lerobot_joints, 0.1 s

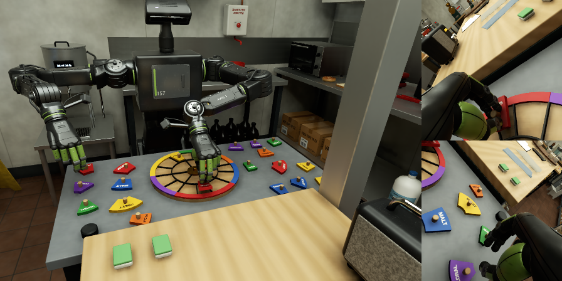R joints 57 89 -56 115 86 -52 7, 441 -371 99, 4 3 -100, 94 35 5, 22, tips 15 28 124, 24 65 125, 6 65 125, -10 40 66, -21 39 60. L joints 91 15 -103 96 39 -77 97, 562 -12 54, 22 -1 -98, -97 -5 -22, 4, tips 15 -35 124, 23 -55 125, 6 -52 125, -10 -43 56, -22 -42 51. Torso joints 386. Base. Camera 1225 -246 522, -84 32 -43, 34 94 3
{"right_j1.pos": 57.3, "right_j2.pos": 88.6, "right_j3.pos": -55.7, "right_j4.pos": 114.8, "right_j5.pos": 86.3, "right_j6.pos": -52.1, "right_j7.pos": 6.8, "right_grip.pos": 23, "right_thumb_x.pos": 15.1, "right_thumb_y.pos": 27.9, "right_thumb_z.pos": 124.0, "right_index_x.pos": 23.6, "right_index_y.pos": 65.3, "right_index_z.pos": 125.0, "right_middle_x.pos": 5.9, "right_middle_y.pos": 65.2, "right_middle_z.pos": 125.0, "right_ring_x.pos": -9.9, "right_ring_y.pos": 40.3, "right_ring_z.pos": 66.1, "right_little_x.pos": -21.4, "right_little_y.pos": 38.9, "right_little_z.pos": 59.6, "left_j1.pos": 91.4, "left_j2.pos": 14.6, "left_j3.pos": -103.3, "left_j4.pos": 96.2, "left_j5.pos": 38.7, "left_j6.pos": -76.6, "left_j7.pos": 97.2, "left_grip.pos": 4, "left_thumb_x.pos": 15.3, "left_thumb_y.pos": -34.6, "left_thumb_z.pos": 124.2, "left_index_x.pos": 23.5, "left_index_y.pos": -54.6, "left_index_z.pos": 125.0, "left_middle_x.pos": 5.8, "left_middle_y.pos": -52.2, "left_middle_z.pos": 125.2, "left_ring_x.pos": -10.2, "left_ring_y.pos": -42.7, "left_ring_z.pos": 56.0, "left_little_x.pos": -22.2, "left_little_y.pos": -41.7, "left_little_z.pos": 51.4, "t1.pos": 386.2, "forward.pos": 0.0, "left.pos": 0.0, "turn_left.pos": 0.0}

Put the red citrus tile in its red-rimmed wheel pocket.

{"right_j1.pos": 57.3, "right_j2.pos": 88.6, "right_j3.pos": -55.7, "right_j4.pos": 114.7, "right_j5.pos": 86.4, "right_j6.pos": -52.1, "right_j7.pos": 6.8, "right_grip.pos": 23, "right_thumb_x.pos": 15.2, "right_thumb_y.pos": 27.8, "right_thumb_z.pos": 124.0, "right_index_x.pos": 23.6, "right_index_y.pos": 65.3, "right_index_z.pos": 125.0, "right_middle_x.pos": 5.9, "right_middle_y.pos": 65.5, "right_middle_z.pos": 124.7, "right_ring_x.pos": -9.9, "right_ring_y.pos": 40.3, "right_ring_z.pos": 66.1, "right_little_x.pos": -21.0, "right_little_y.pos": 38.9, "right_little_z.pos": 58.9, "left_j1.pos": 91.2, "left_j2.pos": 14.1, "left_j3.pos": -103.6, "left_j4.pos": 96.1, "left_j5.pos": 38.8, "left_j6.pos": -77.3, "left_j7.pos": 97.1, "left_grip.pos": 0, "left_thumb_x.pos": 15.5, "left_thumb_y.pos": -41.4, "left_thumb_z.pos": 122.2, "left_index_x.pos": 22.4, "left_index_y.pos": -49.9, "left_index_z.pos": 123.2, "left_middle_x.pos": 5.7, "left_middle_y.pos": -49.3, "left_middle_z.pos": 123.9, "left_ring_x.pos": -10.3, "left_ring_y.pos": -42.9, "left_ring_z.pos": 55.7, "left_little_x.pos": -21.0, "left_little_y.pos": -40.9, "left_little_z.pos": 51.3, "t1.pos": 386.2, "forward.pos": 0.0, "left.pos": -0.1, "turn_left.pos": 0.0}
